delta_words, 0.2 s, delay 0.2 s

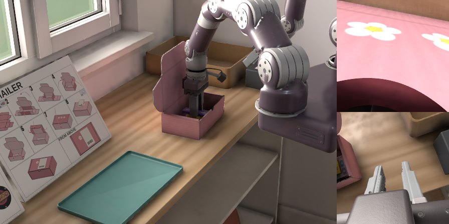R 276 706 1863, -50 74 44, 66 -1 75, 30. L 79 836 1741, 0 100 0, 46 0 89, 29. Base. Camera 877, -1 44 90, 100 2 0

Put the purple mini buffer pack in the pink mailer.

R right 0 tipaway 0 L left 1 near 1 open 10 B500500500
